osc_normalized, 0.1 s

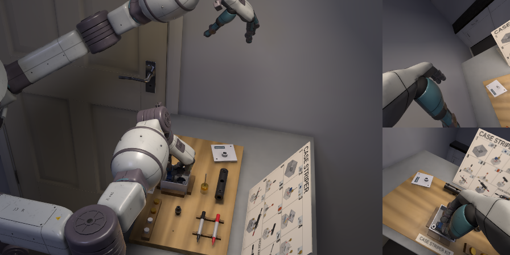R 742 -8 92, -19 25 -95, 92 -30 -26, 0, tips 22 46 153, 34 67 154, 9 66 154. L 940 195 477, -16 34 -93, -99 -4 16, 119, tips 21 14 152, 30 -130 154, 6 -130 154. Base. Camera 548 -1090 1157, 17 76 -63, 98 -17 6

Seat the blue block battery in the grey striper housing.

[-0.005, 0.004, -0.003, 0.007, 0.021, 0.007, 0.75, 0.000, -0.014, -0.001, 0.000, 0.018, 0.000, 0.002, 0.018, -0.001, 0.000, 0.000, 0.000, 0.000, 0.000, 0.000, -1.00, 0.000, 0.000, 0.000, 0.000, 0.000, 0.000, 0.000, 0.000, 0.000, 0.000, 0.000, 0.000]
